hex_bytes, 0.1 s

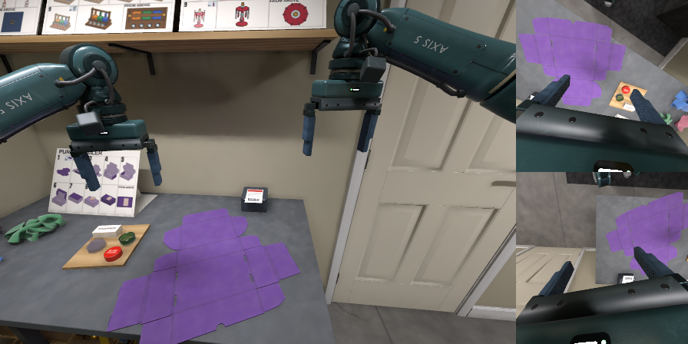R 156 116 373, 0 100 0, -98 0 -18, 110. L -273 185 357, 0 100 0, -98 0 -18, 110. Base. Head -11 25. Camera 548, 0 42 91, 100 0 0

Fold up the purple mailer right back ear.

80080080080080080000080080080080080080000084A8B57C7800800
